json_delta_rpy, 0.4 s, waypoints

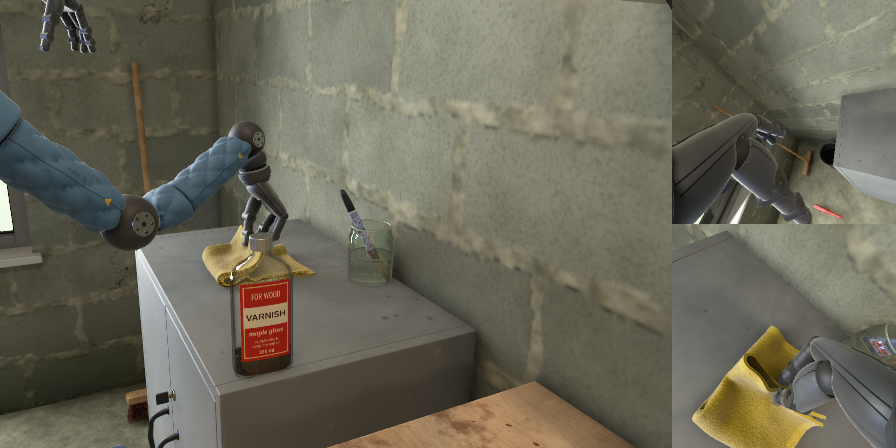R 538 -448 63, -29 30 -91, 64 -65 -41, 0, tips 16 35 125, 24 51 125, 6 52 125, -13 47 121. L 495 -58 452, 0 0 -100, -100 0 0, 96, tips 17 13 122, 29 -106 123, 6 -107 125, -18 -107 121. Camera -504 -958 448, 91 29 -29, 31 -95 2

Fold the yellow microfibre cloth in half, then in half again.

{"right": {"position": {"x": 37.9, "y": -39.2, "z": -7.1}, "rotation": {"roll": 0.5, "pitch": 0.4, "yaw": 0.0}, "thumb": {"thumb_x": 5.0, "thumb_y": 37.0, "thumb_z": -17.0}, "index": {"index_x": -1.9, "index_y": -19.8, "index_z": -8.6}, "middle": {"middle_x": 0.0, "middle_y": -9.7, "middle_z": -5.0}, "ring": {"ring_x": -0.5, "ring_y": 0.4, "ring_z": -0.3}}, "left": {"position": {"x": 0.0, "y": 0.2, "z": 0.0}}}
